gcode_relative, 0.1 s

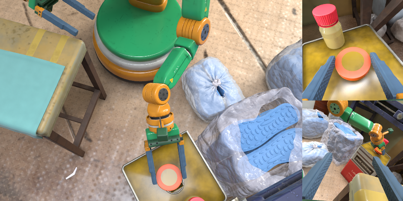R 254 -65 491, 18 95 -24, 91 -7 40, 80. L 553 287 377, 73 42 -54, 50 -87 0, 68. Camera 613 256 1137, -31 -10 -95, -33 94 0

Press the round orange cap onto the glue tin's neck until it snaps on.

T2 G91 G1 X1.5 Y4.0 Z-2.0 A0.0 B0.0 C0.0 S58.6
